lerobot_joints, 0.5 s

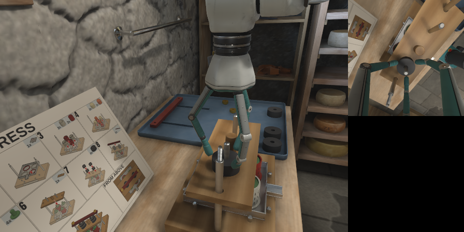R joints 94 -8 -95 72 94 -86 -101, 568 219 172, 0 0 -100, -100 -2 0, 57, tips 0 -33 199, 31 19 200, -29 19 199. Torso joints 380. Base. Camera 531 622 453, 31 -85 -43, -95 -31 -6
{"j1.pos": 94.4, "j2.pos": -8.4, "j3.pos": -94.8, "j4.pos": 71.6, "j5.pos": 94.2, "j6.pos": -85.9, "j7.pos": -101.4, "grip.pos": 32, "thumb_x.pos": 0.0, "thumb_y.pos": -33.0, "thumb_z.pos": 198.7, "index_x.pos": 31.4, "index_y.pos": 18.6, "index_z.pos": 199.6, "middle_x.pos": -29.4, "middle_y.pos": 18.7, "middle_z.pos": 199.0, "t1.pos": 380.4, "forward.pos": 0.0, "left.pos": 0.0, "turn_left.pos": 0.0}

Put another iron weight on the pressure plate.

{"j1.pos": 99.0, "j2.pos": 10.1, "j3.pos": -92.7, "j4.pos": 102.7, "j5.pos": 97.0, "j6.pos": -87.1, "j7.pos": -88.1, "grip.pos": 39, "thumb_x.pos": 0.0, "thumb_y.pos": -39.8, "thumb_z.pos": 199.7, "index_x.pos": 35.4, "index_y.pos": 20.6, "index_z.pos": 199.6, "middle_x.pos": -34.4, "middle_y.pos": 20.7, "middle_z.pos": 199.0, "t1.pos": 381.4, "forward.pos": 0.0, "left.pos": -0.1, "turn_left.pos": 0.0}
